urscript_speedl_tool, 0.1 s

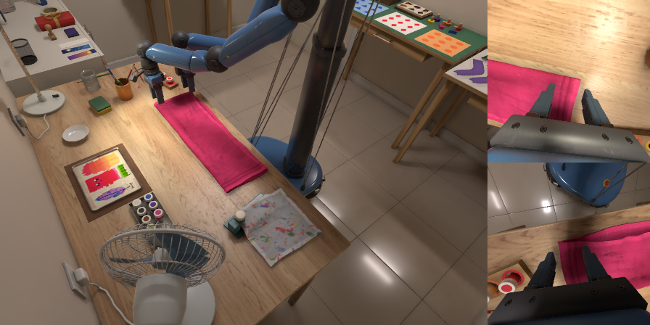R -219 854 1180, 8 99 -11, 60 -14 -79, 52. L -348 853 1087, 7 99 -11, -59 13 80, 53. Base. Camera 1656, 4 76 64, 100 -5 0

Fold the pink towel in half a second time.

speedl(in_tool([0.000, 0.000, 0.000, 0.00, 0.00, 0.00]), a=5) # right
rq_move(115) # right
speedl(in_tool([0.000, 0.000, 0.000, 0.00, 0.00, 0.00]), a=5) # left
rq_move(112) # left
set_base([0.000, 0.000, 0.00])
